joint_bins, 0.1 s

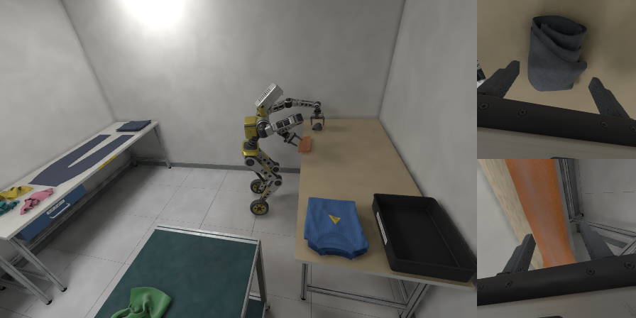R joints 108 1 -128 132 -133 98 62, 377 -67 824, 80 -18 -58, -56 12 -82, 70. L joints 99 21 -109 46 -73 82 86, 615 215 862, 5 -1 -100, 89 -46 5, 108. Torso joints 299. Base. Camera 34 -1970 1913, -11 84 -54, 99 5 -13

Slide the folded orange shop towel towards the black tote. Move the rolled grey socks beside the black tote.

127 128 127 127 127 127 128 162 126 128 128 128 127 126 128 250 128 128 128 128
